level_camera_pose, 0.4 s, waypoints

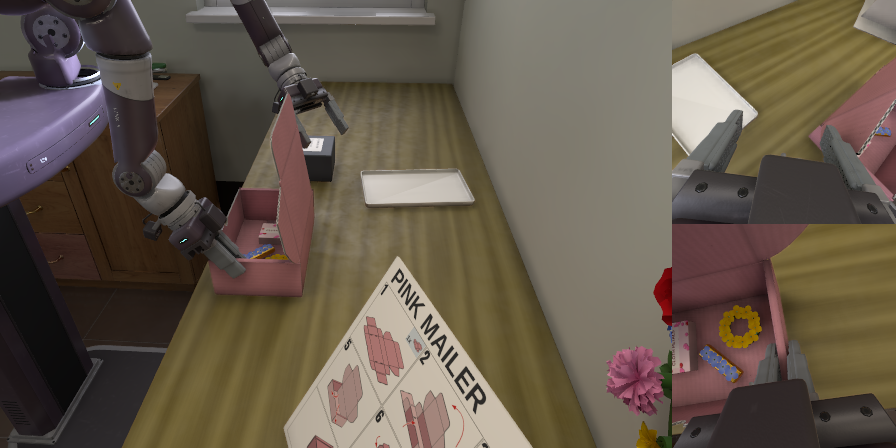R -177 535 649, 58 81 -4, -7 0 -100, 13. L -28 430 970, 50 63 -60, -78 3 -62, 92. Base. Camera 1383, 0 57 82, 100 1 0
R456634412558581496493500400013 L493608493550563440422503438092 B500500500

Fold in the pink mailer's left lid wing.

R456635412558581496493500400000 L484609481528559424405508471093
